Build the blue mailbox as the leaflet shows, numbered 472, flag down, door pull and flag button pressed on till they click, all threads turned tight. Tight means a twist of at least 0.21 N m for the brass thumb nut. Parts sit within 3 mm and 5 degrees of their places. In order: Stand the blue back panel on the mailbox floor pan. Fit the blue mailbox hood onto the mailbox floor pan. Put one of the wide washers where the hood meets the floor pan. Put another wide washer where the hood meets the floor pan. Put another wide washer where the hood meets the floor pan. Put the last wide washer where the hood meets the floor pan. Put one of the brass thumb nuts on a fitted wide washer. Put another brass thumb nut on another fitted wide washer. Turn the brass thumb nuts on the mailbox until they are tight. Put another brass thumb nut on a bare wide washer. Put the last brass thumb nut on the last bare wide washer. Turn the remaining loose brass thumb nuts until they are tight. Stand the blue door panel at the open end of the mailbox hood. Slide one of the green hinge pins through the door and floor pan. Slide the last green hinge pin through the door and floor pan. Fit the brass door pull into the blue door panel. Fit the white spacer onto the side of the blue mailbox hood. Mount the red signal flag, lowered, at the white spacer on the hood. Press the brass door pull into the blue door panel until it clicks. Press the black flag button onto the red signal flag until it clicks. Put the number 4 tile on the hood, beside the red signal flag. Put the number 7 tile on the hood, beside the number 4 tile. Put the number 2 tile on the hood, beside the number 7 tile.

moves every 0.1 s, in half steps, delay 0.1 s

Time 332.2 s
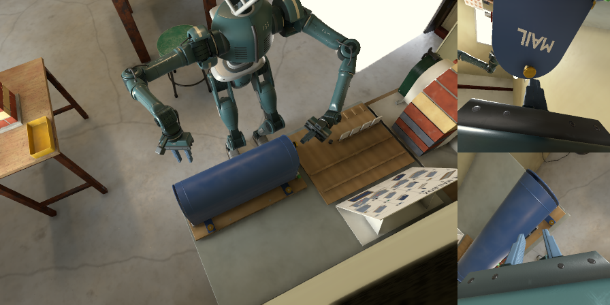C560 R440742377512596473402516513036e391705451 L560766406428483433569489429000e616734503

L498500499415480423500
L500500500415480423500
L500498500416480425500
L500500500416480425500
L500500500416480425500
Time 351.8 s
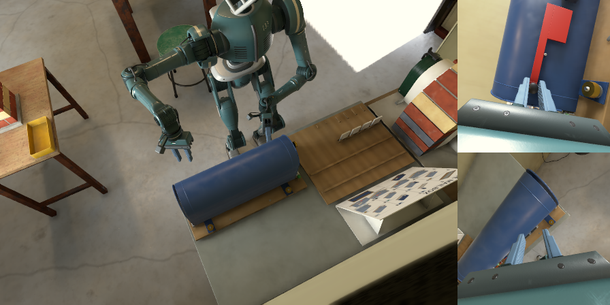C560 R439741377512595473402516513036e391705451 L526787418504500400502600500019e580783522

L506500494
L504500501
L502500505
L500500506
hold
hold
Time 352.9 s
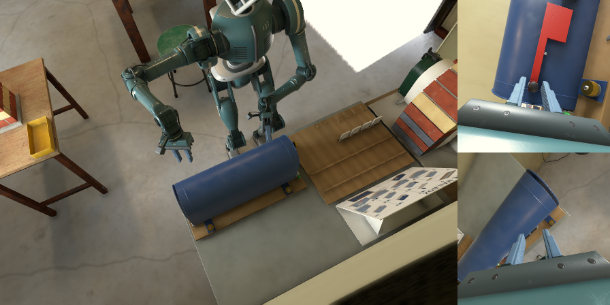C560 R440742376512596473402516513036e391705451 L526787418506500400502600500032e579784523

L495500526
L501500545507500505500
L516502563519498511500
L538506567529496515500e540498548
L559508555533494516500e553488542
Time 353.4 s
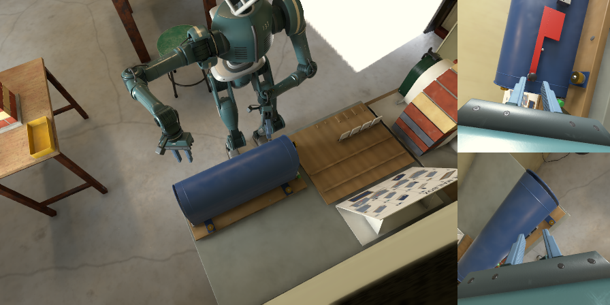C560 R440742376512596473402516513036e391705451 L528787429506510401497599510032e582785529

L576512538533494516520e558478534
L584514528533492516500e562472529
L586516522533492516500
L586516516531490515500
L587516512531490515500
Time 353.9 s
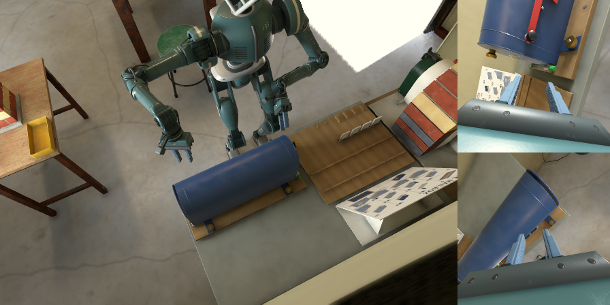C560 R440742376512596473402516513036e391705451 L550791439510542410479589540052e600777539

L588516510533490516500
L588512508533488514500
L589512506531488513500
L589510506531486513500
L590508504533486514500
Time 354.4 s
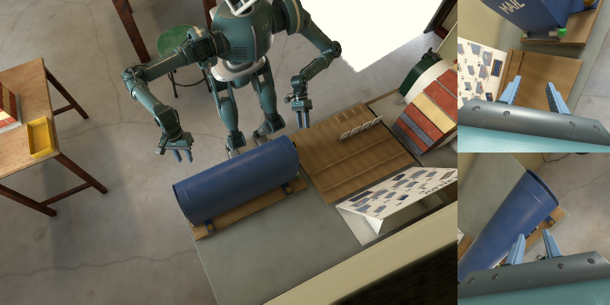C560 R440742376512596473402516513036e391705451 L572794441511565425464573558052e611768541

L589506502532486511500
L589504500532486511500
L587500499533484510500
L588496497533484510500
L589496494533484510500
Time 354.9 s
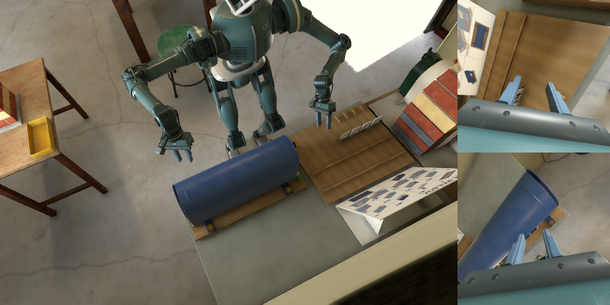C560 R440742376512596473402516513036e391705451 L598794442512586451447547570052e620755538

L590494492531482509500
L586500490531482507500
L582512489532482505500
L561516490522462510500
L529510496504426518500
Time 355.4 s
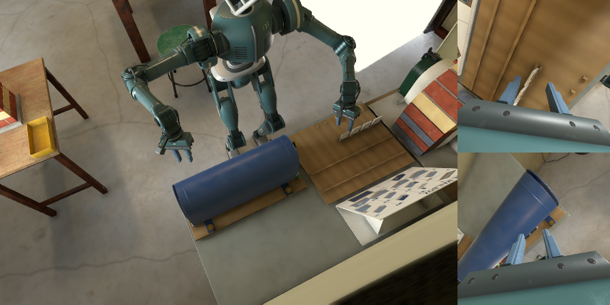C560 R440742376512596473402516513036e391705451 L619795440511597478429523566052e620751526

L508504501492400523500
L500500500489390524500
L500500500489390524500
L500500500487390525500e485520499
L502500501489412519500
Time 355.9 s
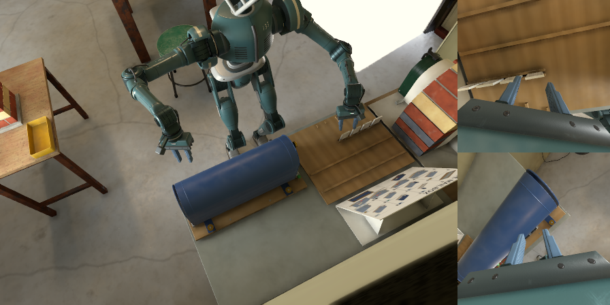C560 R440742376512596473402516513036e391705451 L620795440511597479403505476052e616757525

L500500500495456509500
L500500500499488502500
L500500500
L500500500500500500500
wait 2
L498510499
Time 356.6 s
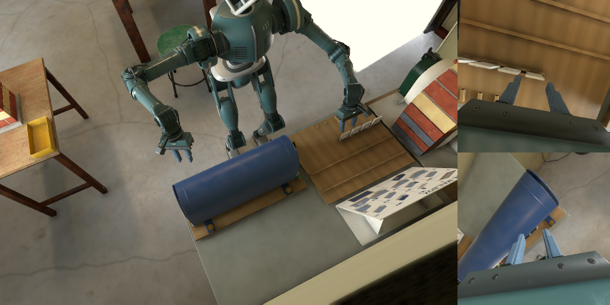C560 R440742376512596473402516513036e391705451 L620795440511597479410501457052e615758525

L497520497
L499532497
L498538499
L497536501
L500526500
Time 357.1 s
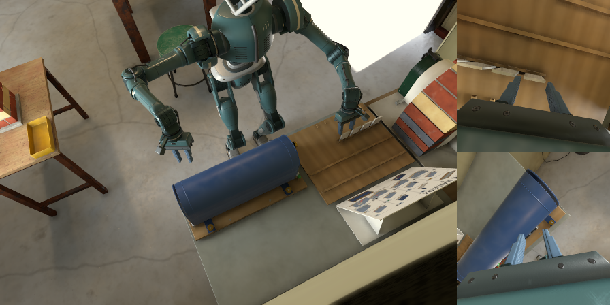C560 R440742376512596473402516513036e391705451 L619803439511597479409501458052e614760525

L502514501
hold
hold
L500498500499500502487
hold
